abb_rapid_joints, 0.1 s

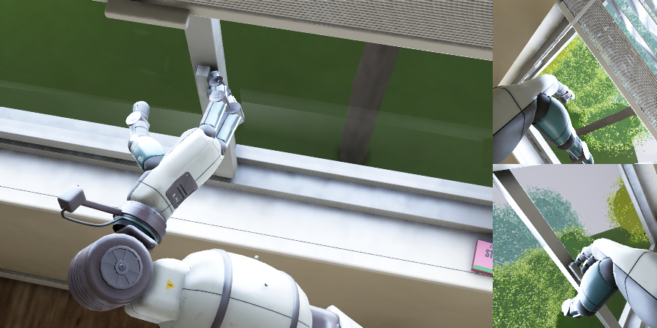R joints 119 63 -42 138 48 -105 131, 586 -279 1507, 86 37 -36, 45 -88 16, 81, tips 21 13 153, 30 118 153, 4 110 155. L joints 153 58 -48 126 -91 98 -31, 433 153 1671, 60 -77 -23, -74 -64 21, 119, tips 21 14 152, 30 -130 154, 6 -130 154. Torso joints 461. Camera 192 -488 2358, 35 11 -93, 20 -98 -4
T_ROB_R: MoveAbsJ [119.3,63.4,-42.0,138.1,48.3,-105.4,131.0], vmax, fine, tool0;
T_ROB_R: g_MoveTo 80.7;
T_ROB_R: Set_thumb [21.5,12.8,153.3];
T_ROB_R: Set_index [29.9,118.0,153.2];
T_ROB_R: Set_middle [3.9,109.7,154.8];
T_ROB_L: MoveAbsJ [153.1,57.9,-48.3,125.7,-90.6,98.0,-30.6], vmax, fine, tool0;
T_ROB_L: g_MoveTo 119.0;
T_ROB_L: Set_thumb [21.4,13.6,151.9];
T_ROB_L: Set_index [29.9,-129.7,153.6];
T_ROB_L: Set_middle [5.8,-130.2,154.5];
Set_torso [461.0];

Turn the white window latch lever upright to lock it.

T_ROB_R: MoveAbsJ [120.0,61.9,-42.5,138.5,47.8,-105.1,130.2], vmax, fine, tool0;
T_ROB_R: g_MoveTo 65.0;
T_ROB_R: Set_thumb [21.6,12.9,153.3];
T_ROB_R: Set_index [32.9,88.0,153.2];
T_ROB_R: Set_middle [6.9,100.3,153.8];
